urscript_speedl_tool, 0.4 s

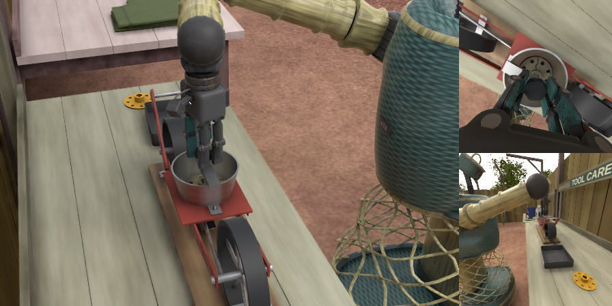R -49 639 965, 0 100 -1, -53 0 85, 34. Camera 861, 0 55 83, 100 0 0

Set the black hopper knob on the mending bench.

speedl(in_tool([-0.001, 0.002, -0.015, 0.00, 0.00, -1.32]), a=5)
rq_move(198)
